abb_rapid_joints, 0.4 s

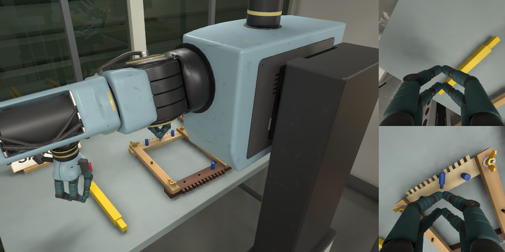R joints 62 17 -80 72 -116 82 -1, 511 -63 70, 0 0 -100, -57 -82 0, 0, tips 18 -5 131, 19 7 131, -19 5 131, -19 -7 131. L joints 72 85 -101 127 -109 68 -5, 335 325 107, 0 -1 -100, 64 -77 1, 0, tips 19 6 131, 19 -7 131, -19 -7 130, -19 7 130. Torso joints 801. Base. Camera -270 458 641, 65 -56 -50, -65 -76 1
T_ROB_R: MoveAbsJ [61.8,17.4,-80.4,71.6,-115.7,81.8,-1.4], vmax, fine, tool0;
T_ROB_R: g_MoveTo 0.0;
T_ROB_R: Set_thumb [18.4,-4.9,131.0];
T_ROB_R: Set_index [18.6,7.3,131.4];
T_ROB_R: Set_middle [-18.6,5.2,131.2];
T_ROB_R: Set_ring [-18.6,-7.1,131.2];
T_ROB_L: MoveAbsJ [72.3,85.0,-100.9,127.1,-109.4,68.2,-4.6], vmax, fine, tool0;
T_ROB_L: g_MoveTo 0.0;
T_ROB_L: Set_thumb [19.0,6.3,130.6];
T_ROB_L: Set_index [18.6,-6.8,130.6];
T_ROB_L: Set_middle [-18.6,-6.5,130.3];
T_ROB_L: Set_ring [-18.6,6.9,130.1];
Set_torso [800.6];
Set_base [0.0,0.0,0.0];

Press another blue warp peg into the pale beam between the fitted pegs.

T_ROB_R: MoveAbsJ [64.3,18.3,-78.8,71.9,-114.0,84.8,-0.7], vmax, fine, tool0;
T_ROB_R: g_MoveTo 23.6;
T_ROB_R: Set_thumb [18.4,-20.4,131.1];
T_ROB_R: Set_index [18.6,20.4,131.4];
T_ROB_R: Set_middle [-18.6,20.5,131.2];
T_ROB_R: Set_ring [-18.6,-20.4,131.3];
T_ROB_L: Set_thumb [19.0,4.2,129.4];
T_ROB_L: Set_index [18.6,-3.2,129.2];
T_ROB_L: Set_middle [-18.6,-4.5,129.2];
T_ROB_L: Set_ring [-18.6,3.4,129.0];
Set_base [0.0,0.1,0.0];
